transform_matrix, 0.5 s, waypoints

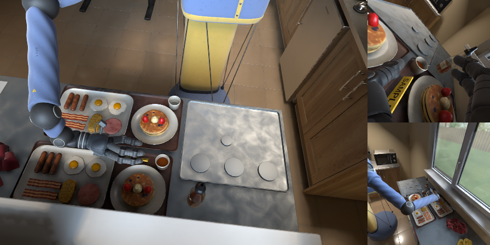R 760 -348 120, 3 97 -26, 74 15 65, 99, tips 0 -62 176, 15 60 178, -15 60 178. Base. Camera 1116 -227 938, -51 6 -86, -1 100 7
matrix: -0.671 0.741 0.028 0.760 0.211 0.155 0.965 -0.348 0.711 0.654 -0.260 0.120; gripper: 0.099; thumb: 0.000 -0.062 0.176; index: 0.015 0.060 0.178; middle: -0.015 0.060 0.178
base: 0.000 0.000 0.000

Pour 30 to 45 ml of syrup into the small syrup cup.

matrix: -0.432 0.860 0.270 0.783 0.299 -0.146 0.943 -0.299 0.851 0.488 -0.194 0.121; thumb: 0.000 -0.061 0.176; index: 0.015 0.060 0.179; middle: -0.015 0.061 0.178
